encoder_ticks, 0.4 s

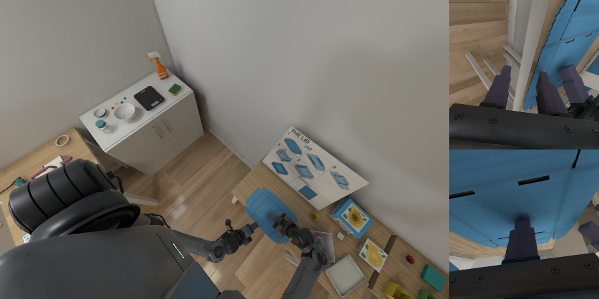R joints 4 5 8 65 -72 -48 -33, 380 -141 21, 2 57 -82, -100 3 -1, 0. L joints -14 -3 -58 70 35 -18 -71, 268 -113 9, 63 -28 -72, 75 -2 66, 40. Torso joints 726. Base. Camera 202 42 936, 29 28 -92, 71 -71 0
2091,2108,2139,2786,1231,1503,1674,0,1883,2011,1385,2849,2443,1842,1245,40,726,0,0,2048

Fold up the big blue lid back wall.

2080,2099,2152,2788,1238,1493,1657,0,1883,2011,1385,2848,2443,1844,1246,40,727,0,0,2048
